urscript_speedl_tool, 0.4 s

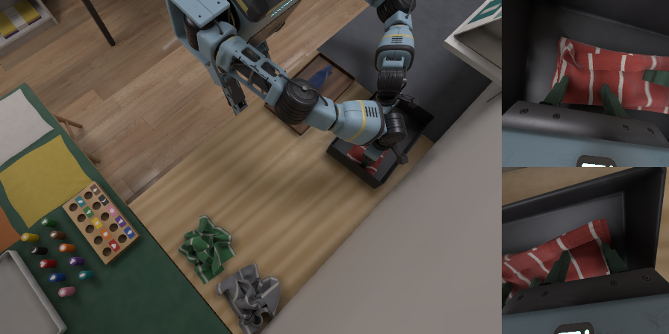R 426 983 376, 6 100 -6, -67 -1 -75, 60. L 492 981 514, 25 94 -24, -67 0 -74, 60. Base. Camera 1004, 0 94 33, 100 0 0

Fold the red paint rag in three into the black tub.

speedl(in_tool([-0.026, -0.003, -0.005, 0.01, 0.12, 0.00]), a=5) # right
rq_move(116) # right
speedl(in_tool([0.000, 0.000, 0.000, 0.00, 0.00, 0.00]), a=5) # left
rq_move(116) # left
set_base([0.000, 0.000, 0.000])
